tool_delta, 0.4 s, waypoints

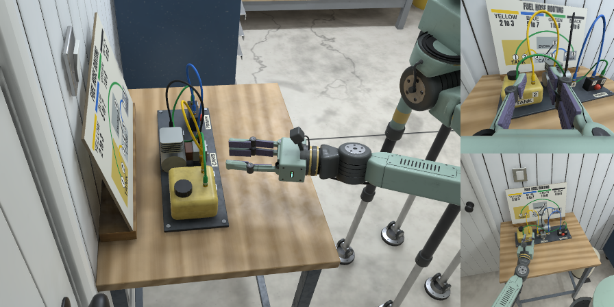R 51 724 721, -99 9 12, 12 -2 99, 40. Base. Camera 845, 4 70 71, 100 -5 0

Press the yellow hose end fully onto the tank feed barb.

R523494446470486507501
